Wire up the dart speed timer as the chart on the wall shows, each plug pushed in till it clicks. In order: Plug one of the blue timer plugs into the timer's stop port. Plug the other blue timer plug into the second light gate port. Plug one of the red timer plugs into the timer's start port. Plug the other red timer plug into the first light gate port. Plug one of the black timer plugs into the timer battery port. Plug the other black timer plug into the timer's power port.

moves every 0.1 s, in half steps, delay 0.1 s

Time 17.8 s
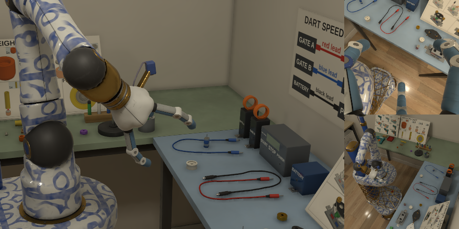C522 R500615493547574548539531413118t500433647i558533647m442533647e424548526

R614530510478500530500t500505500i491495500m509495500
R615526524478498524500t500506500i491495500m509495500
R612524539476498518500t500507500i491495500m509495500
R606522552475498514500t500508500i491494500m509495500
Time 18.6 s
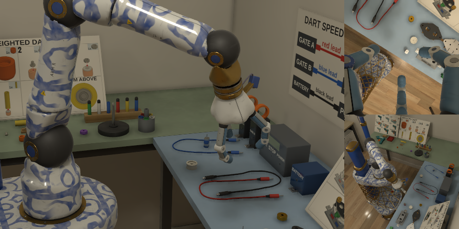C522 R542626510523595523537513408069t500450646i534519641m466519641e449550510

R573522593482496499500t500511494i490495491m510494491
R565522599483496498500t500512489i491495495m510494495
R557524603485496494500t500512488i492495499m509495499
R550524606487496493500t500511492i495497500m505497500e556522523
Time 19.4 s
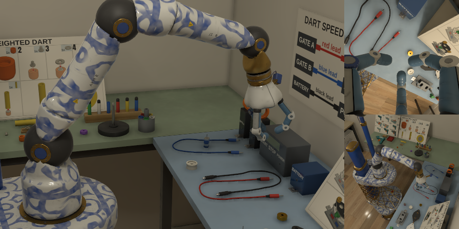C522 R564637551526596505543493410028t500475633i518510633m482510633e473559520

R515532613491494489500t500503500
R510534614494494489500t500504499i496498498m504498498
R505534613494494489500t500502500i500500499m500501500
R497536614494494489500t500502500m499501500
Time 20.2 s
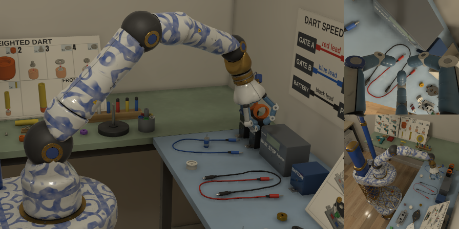C522 R565652597539592499548479415024t500480633i517510633m483510633e482571545

R471544606500494487500
R467544604501492489500
R462546601501492489500
R459548598501494489500
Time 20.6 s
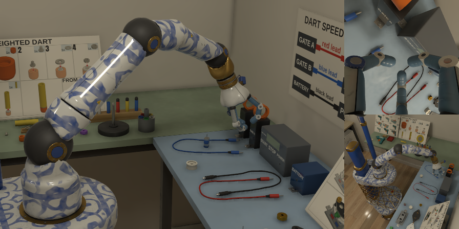C522 R559661619546589501550475417024t500480633i517510633m483510633e481578559

R455550596504494489500e484534558
R453548593504494489500e482536555
R456542577504494492500
R464534561502494493500
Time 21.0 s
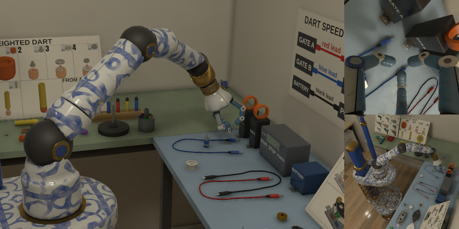C522 R549671638552585505552473419024t500480633i517510633m483510633e477586571

R475524540504496495500
R482516526
R490508513502498499500
hold
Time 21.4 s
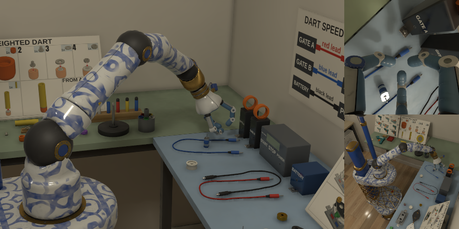C522 R545675644554584507553473419024t500480633i517510633m483510633e475589575

hold
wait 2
R506506498
R515514496
R528532496
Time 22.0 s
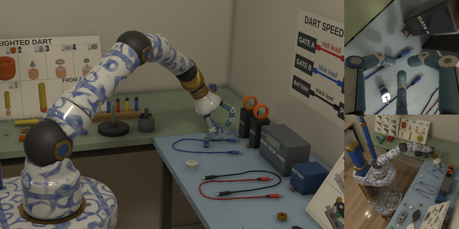C522 R546676644554584507553473420024t500480633i517510633m483510633e476590576

R532544495499500498500
R523540497
R510524500502500499500
R503510500
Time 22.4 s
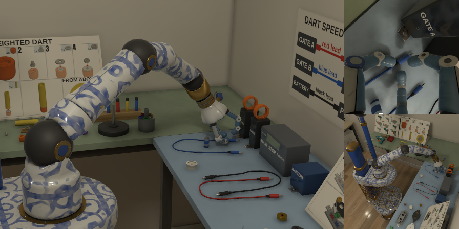C522 R551683644554584506553472420024t500480633i517510633m483510633e478595577

R500508500
hold
hold
Rt500503500i497499500m502498500
Rt500505500i495498500m504497500
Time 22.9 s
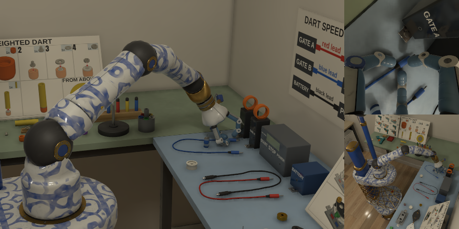C522 R552684644554584507552473419023t500481633i517510633m483511632e478596577

Rt500505500i495497500
Rt500504500i496497500m504497500
Rt500504500i496497500m504497500
Rt500504500i495497500m504497500
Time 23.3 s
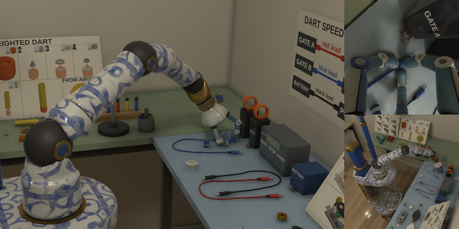C522 R552684644554584507552473419011t500487633i512507633m488508632e478596577

Rt500504500i495497500m504497500
Rt500502500i500500499m500499500
Rt500502498i496498497m504497497
Rt500503496i496498496m505497495
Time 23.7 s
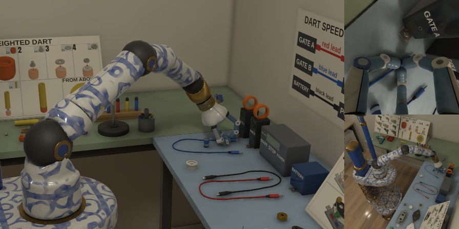C522 R551684644554584507552473419007t500489633i510506632m489507633e478596577

R500500500t500503497i496498498
R500492500m506496495
R500484500t500504497
R502476499t500505496i497498499m506495495
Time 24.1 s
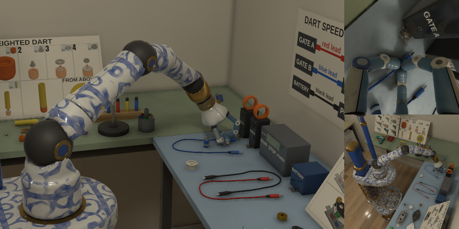C522 R551683644554584507552473419004t500489632i507504630m491506632e478595577

R502472499t500506496i497498499m507494495
R500466500
R497466500m506494495
R499476498
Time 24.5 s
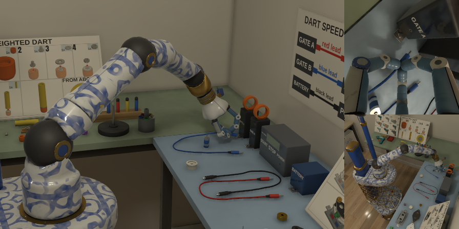C522 R552677644554584507552473419004t500489632i506504631m491506632e477592576

hold
hold
hold
R500500500t500507495i499499500m506493494
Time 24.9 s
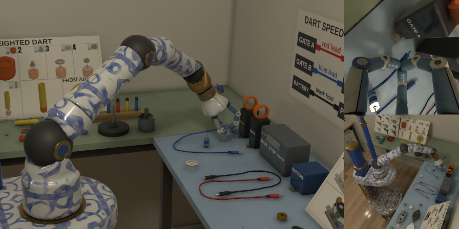C522 R552676643554584507552473419003t500489632i506503631m491506632e477591575

Re482500516
R498500501e465498527
Re461500531
R500498500e462502527
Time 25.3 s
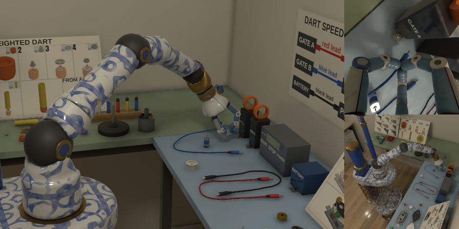C522 R551676644554584507552473419004t500489632i507504631m491506632e472591579

Rm506492494e465506527
Rt500506496i495497496m507495495e465508527
Re464512525
R498484494499500498500
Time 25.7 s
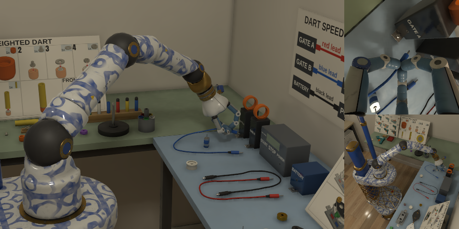C522 R552676643554584507552473419002t500490632i505503630m492506632e465593585

R495464484499498496500
R494436467501498494500
R493414452502498493500
R493404445501496492500t500506496i495498497m507494494
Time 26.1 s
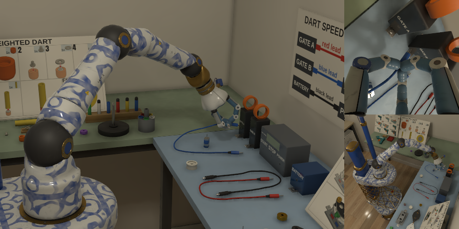C522 R551664638557582509553472420002t500490632i505503630m492506632e459582580

R494402441500496490500t500507496i494497497m509494494
R498406436500496490500t500508495i493496495m510493492
R503410429501496489500
R512428417501494489500t500509494m511492491
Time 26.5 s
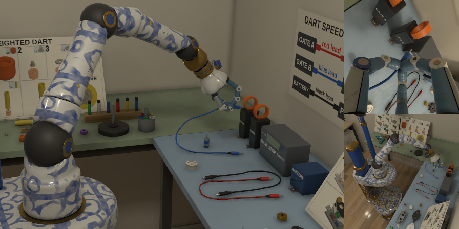C522 R550644625563577512553468422001t500490633i505503630m492506633e452567568

R520450408501494489500i493496495
R530492408500496487500t500507495i494497496m509493493
R535540422500496487500t500506496i496497497m508494494
R537580440501496489500t500507496i495497497
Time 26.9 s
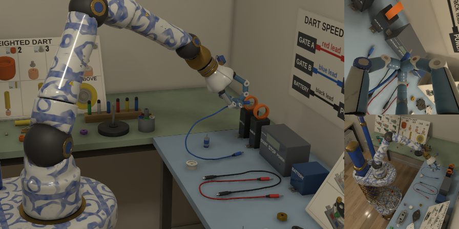C522 R556642607569571516554465423001t500490633i505503630m492506633e450561560

R533598454503496490500t500506496
R529604465501494489500t500507495i494497496m509494493
R526608475501494489500t500508494i493496495m510493491
R522600483503496490500t500509494i492495494m511492491
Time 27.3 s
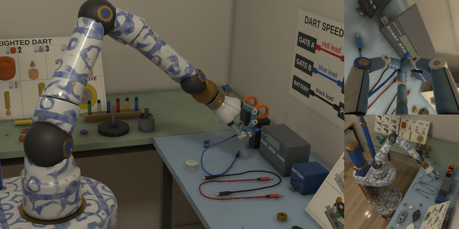C522 R562663599573565519554462425001t500490633i505503630m492506633e454571571

R516582488502498493500
R511560494
R508542497t500508495i493496496m510493492
R505524496t500507496i495497497m508494494
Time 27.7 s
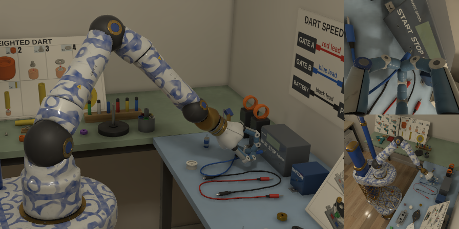C522 R565676597575563521553461425001t500490633i505503630m492506633e458581580

hold
Rt500507495m509494493
hold
hold
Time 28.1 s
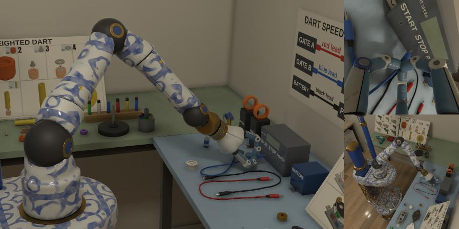C522 R565677597575563521553461425001t500490633i505503631m492506634e459582580

R504502502501502502500
R511502504499504506500
R515502506499506506500
R512500506
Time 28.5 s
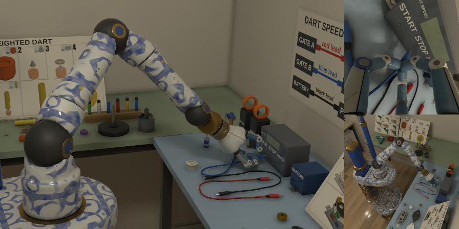C522 R567678598574565519552462424001t500490633i505503631m492506634e461582579

R510502503
R508502501
R507502499
R507502499
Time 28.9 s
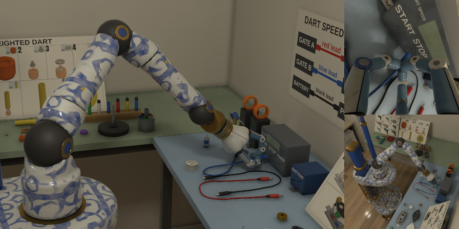C522 R569678598574565518552463423001t500490633i505503631m492506634e463583579

R508502501
R510500503500500497500
R512496506i494496496m509493493
R516496505501500494500t500508494i493496495m510493491
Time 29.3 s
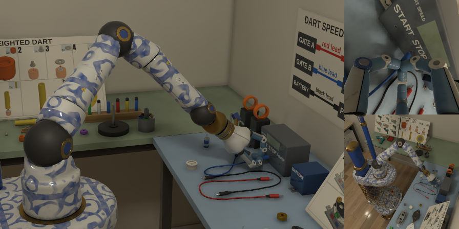C522 R570678598574564518552462423001t500490633i505503630m491506634e463584579

R519498505t500509493i492495494m512492490
R519498505t500510493
R521498504
R521500507
